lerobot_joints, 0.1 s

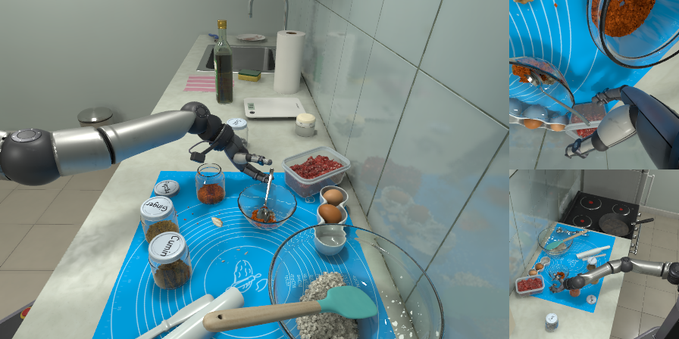R joints 78 51 101 52 38 58 100, 646 -527 71, 35 -93 -12, 39 26 -88, 77, tips 12 -6 104, 19 82 105, 5 85 105, -8 34 55. Torso joints 785. Camera 221 -879 472, 59 55 -59, 70 -72 3
{"j1.pos": 78.3, "j2.pos": 50.9, "j3.pos": 101.1, "j4.pos": 52.2, "j5.pos": 38.0, "j6.pos": 57.6, "j7.pos": 100.0, "grip.pos": 96, "thumb_x.pos": 12.5, "thumb_y.pos": -5.9, "thumb_z.pos": 104.0, "index_x.pos": 19.4, "index_y.pos": 82.3, "index_z.pos": 105.3, "middle_x.pos": 5.0, "middle_y.pos": 85.1, "middle_z.pos": 104.9, "ring_x.pos": -8.3, "ring_y.pos": 33.9, "ring_z.pos": 55.4, "t1.pos": 785.2}

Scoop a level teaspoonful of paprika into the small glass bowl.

{"j1.pos": 79.1, "j2.pos": 46.5, "j3.pos": 100.1, "j4.pos": 45.3, "j5.pos": 35.6, "j6.pos": 59.7, "j7.pos": 102.9, "grip.pos": 69, "thumb_x.pos": 12.5, "thumb_y.pos": 6.3, "thumb_z.pos": 104.5, "index_x.pos": 19.9, "index_y.pos": 74.9, "index_z.pos": 105.2, "middle_x.pos": 5.0, "middle_y.pos": 75.2, "middle_z.pos": 105.0, "ring_x.pos": -8.3, "ring_y.pos": 34.0, "ring_z.pos": 55.1, "t1.pos": 785.2}
